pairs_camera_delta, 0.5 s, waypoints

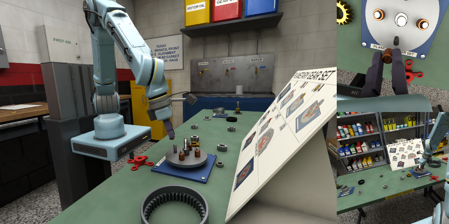R 9 66 513, 32 93 18, -4 21 -98, 14. Camera 256, -3 -98 -20

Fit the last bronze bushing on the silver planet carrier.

position x=+8 y=+5 z=-13 rotation rx=+0.1 ry=+5.0 rz=+0.9 grip=-14
